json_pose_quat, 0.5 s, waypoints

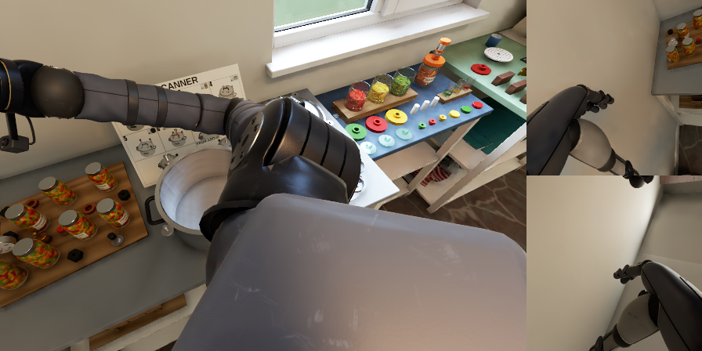R 527 -170 631, 74 21 64, -44 87 21, 96, tips 15 -12 123, 23 106 124, 6 106 125, -10 40 66, -21 39 60. L 423 286 480, 0 0 -100, -96 27 0, 96, tips 15 12 123, 21 -106 124, 4 -106 125, -13 -107 122, -28 -104 102. Base. Head -78 55. Camera 65 -70 725, 12 -56 -82, -98 -21 0
{"right": {"position": [0.527, -0.170, 0.631], "rotation": [0.871, 0.002, 0.422, 0.251], "gripper": 0.096, "thumb": [0.015, -0.012, 0.123], "index": [0.023, 0.106, 0.124], "middle": [0.006, 0.106, 0.125], "ring": [-0.010, 0.040, 0.066], "little": [-0.021, 0.039, 0.060]}, "left": {"position": [0.423, 0.286, 0.480], "rotation": [0.000, 0.603, -0.798, 0.000], "gripper": 0.096, "thumb": [0.015, 0.012, 0.123], "index": [0.021, -0.106, 0.124], "middle": [0.004, -0.106, 0.125], "ring": [-0.013, -0.107, 0.122], "little": [-0.028, -0.104, 0.102]}, "base": [0.000, 0.000, 0.000], "head": [-1.361, 0.959]}

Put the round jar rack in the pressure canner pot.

{"right": {"position": [0.578, -0.298, 0.490], "rotation": [0.526, 0.372, 0.670, 0.369], "middle": [0.005, 0.106, 0.125], "little": [-0.020, 0.038, 0.060]}}
